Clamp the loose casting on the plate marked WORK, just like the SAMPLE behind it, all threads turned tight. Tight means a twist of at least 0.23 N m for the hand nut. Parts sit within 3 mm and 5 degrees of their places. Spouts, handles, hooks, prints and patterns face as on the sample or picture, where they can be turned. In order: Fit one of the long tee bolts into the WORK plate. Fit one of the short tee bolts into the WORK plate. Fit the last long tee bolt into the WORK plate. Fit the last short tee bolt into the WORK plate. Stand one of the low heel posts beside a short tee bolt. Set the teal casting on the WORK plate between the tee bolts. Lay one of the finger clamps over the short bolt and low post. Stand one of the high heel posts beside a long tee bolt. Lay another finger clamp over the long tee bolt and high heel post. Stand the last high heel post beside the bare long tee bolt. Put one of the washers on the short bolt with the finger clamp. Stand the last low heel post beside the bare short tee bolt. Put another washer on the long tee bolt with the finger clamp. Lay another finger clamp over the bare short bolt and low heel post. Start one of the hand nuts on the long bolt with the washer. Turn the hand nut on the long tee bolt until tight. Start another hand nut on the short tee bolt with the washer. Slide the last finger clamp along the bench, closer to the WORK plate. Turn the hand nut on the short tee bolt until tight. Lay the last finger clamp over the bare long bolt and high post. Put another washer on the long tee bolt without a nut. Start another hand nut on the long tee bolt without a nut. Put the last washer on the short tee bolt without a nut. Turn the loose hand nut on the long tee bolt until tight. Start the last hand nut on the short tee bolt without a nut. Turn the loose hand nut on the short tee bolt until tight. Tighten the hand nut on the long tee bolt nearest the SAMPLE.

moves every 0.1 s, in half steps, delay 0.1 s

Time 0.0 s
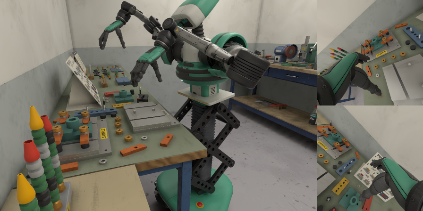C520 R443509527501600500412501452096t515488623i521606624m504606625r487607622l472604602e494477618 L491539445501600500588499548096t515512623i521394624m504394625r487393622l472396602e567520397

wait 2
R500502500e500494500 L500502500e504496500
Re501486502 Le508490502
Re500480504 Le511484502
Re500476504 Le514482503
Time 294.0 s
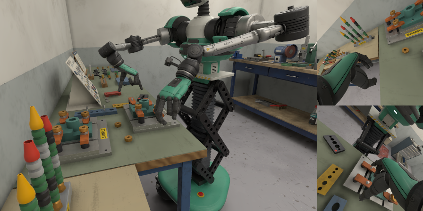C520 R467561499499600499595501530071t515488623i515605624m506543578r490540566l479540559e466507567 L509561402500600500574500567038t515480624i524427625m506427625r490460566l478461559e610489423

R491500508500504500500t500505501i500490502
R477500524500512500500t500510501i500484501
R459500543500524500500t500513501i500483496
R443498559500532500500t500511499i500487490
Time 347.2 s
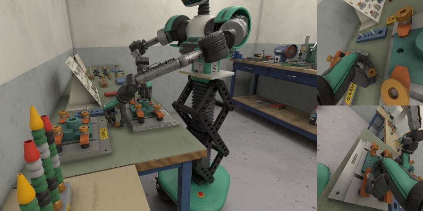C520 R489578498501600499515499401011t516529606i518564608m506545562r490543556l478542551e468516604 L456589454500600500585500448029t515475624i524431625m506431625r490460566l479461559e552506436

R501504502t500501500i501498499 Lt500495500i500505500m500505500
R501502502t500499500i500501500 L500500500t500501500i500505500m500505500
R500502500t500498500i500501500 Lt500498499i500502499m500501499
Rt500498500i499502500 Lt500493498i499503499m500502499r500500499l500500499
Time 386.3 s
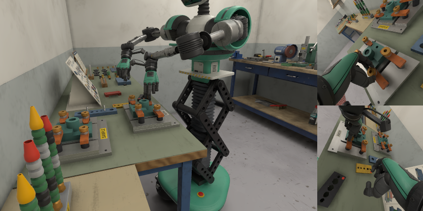C520 R456560545501600499486499401019t516523607i517571608m506544574r490540566l478539559e488492645 L489572499500600500503500600021t515472624i524436626m506436625r490460563l479460558e534506455

L502498499500512500500l500500498e510518493
L502498496500532500500i498513496r500500497l500500498
L502498496500558500500
L501498497500584500500t501472490i498514496r500499497l500499498
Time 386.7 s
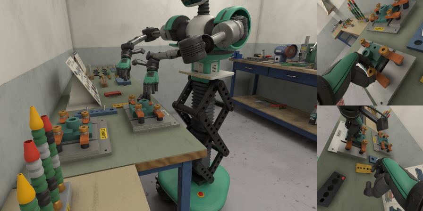C520 R456560545501600499486499401019t516523607i517571608m506544574r490540566l478539559e488492645 L489572499500600500526500597021t517473624i523436625m505437625r490460560l479460555e537507451

L499498498498598501500t501469488i498516495m500513495l500499498e535450444
L499498498498604501500t501466486i498518494m500515494r500499498l500499498
L499500498499606498500t501464484i498518493m500515493r500499498l500499498e555446441
L500500500499606498500
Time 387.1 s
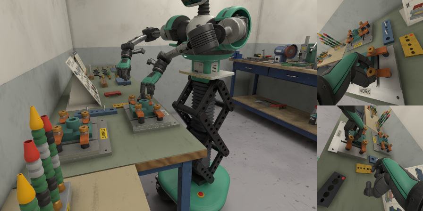C520 R456560545501600499486499401019t516523607i517571608m506544574r490540566l478539559e488492645 L489572499501600499585500552020t517472624i525437625m505437625r490459557l478459552e546497439

L500498500500604500500r499499499e565452449
L500500500500604500500
L501500502501606497500e538442478
L502500503501608497500
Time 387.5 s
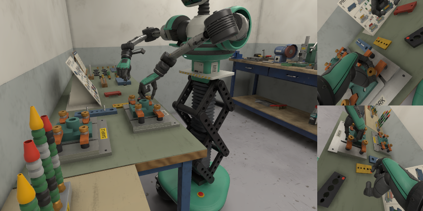C520 R456560545501600499486499401019t516523607i517571608m506544574r490540566l478539559e488492645 L490572499501600498597498478020t517471624i525436625m505437625r490458556l478458551e557486431

L500500504503588501500t500466485m500516492r500499499e485410521
L499498503503554501500
L500498504502532499500
L503498505502524499500e472450537
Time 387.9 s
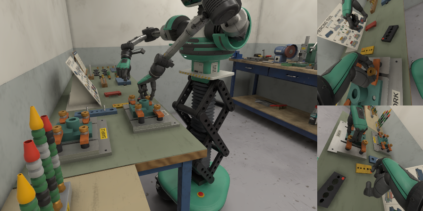C520 R456560545501600499486499401019t516523607i517571608m506544574r490540566l478539559e488493645 L489572498501600499577499436019t517471624i525436625m504438624r490457556l478458551e553470437

L502498503500524500500e480468527
L500498504498524501500t499466485i496519493m501515494
L500498504500522500500
L502498503502520499500
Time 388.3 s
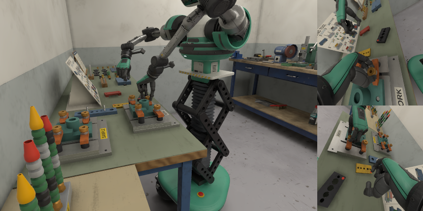C520 R456560545501600499486499401019t516523607i517571608m506544574r490540566l478539559e488492645 L489572498500600499566499425019t518472624i525436625m505439625r490457556l478458551e552470437

L502498503500520500500
L503498505499518498500t497465485m501514493
L503498505499518498500
L503498505500518500500
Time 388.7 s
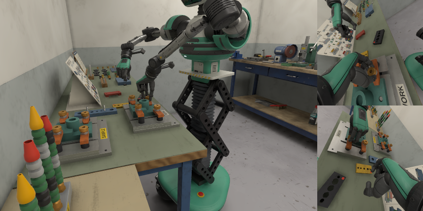C520 R456560545501600499486499401019t516523607i517571608m506544574r490540566l478539559e488492645 L489572498500600499556499417019t517472624i525436625m506438625r490457556l478458551e555479432

L505498504500516500500
L505498504500514500500
L505498504501514497500
L505498504501514497500
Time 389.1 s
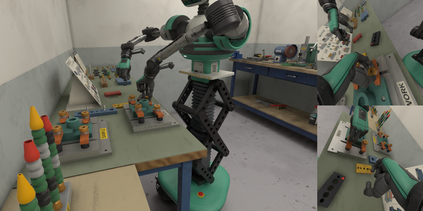C520 R456560545501600499486499401019t516523607i517571608m506544574r490540566l478539559e488492645 L489572499500600499547500412020t517472624i525436625m506438625r490457556l478458551e556483431

L505498504500514500500
L505498504500514500500
L505498504499514498500t497465485m500513494
L505498504499512498500
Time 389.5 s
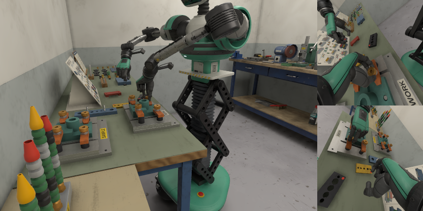C520 R456560545501600499486499401019t516523607i517571608m506544574r490540566l478539559e488492645 L489572499500600500540500408020t517472624i525436625m506438625r490457556l478458551e556486431

L505498504500510500500
L505498504500510500500
L505498504499510498500
L505498504501510497500
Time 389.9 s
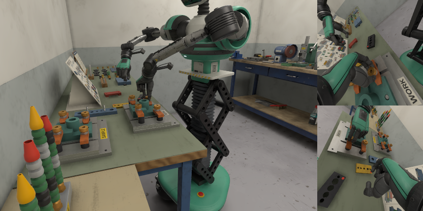C520 R456560545501600499486499401019t516523607i517571608m506544574r490540566l478539559e488492645 L489572499499600500534500406020t516472624i525436625m506438625r490457556l478458551e556487431

L505498504501514497500
L505498504499520498500
L505498504500522500500
L505498504500518500500
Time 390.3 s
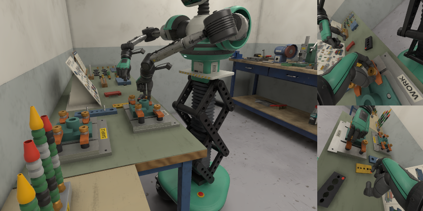C520 R456560545501600499486499401019t516523607i517571608m506544574r490540566l478539559e488492645 L489572499500600500522500402020t516472624i525436625m506438625r490457556l478458551e555491432

L507498503499514498500
L507498503499512498500
L501498502500500500500i495520492
hold
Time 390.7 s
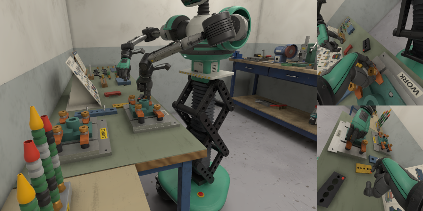C520 R456560545501600499486499401019t516523607i517571608m506544574r490540566l478539559e488492645 L489572499500600500516500401020t516472624i525436625m506438625r490457556l478458551e554492432

hold
hold
hold
Lt499469488i498518494m500512495
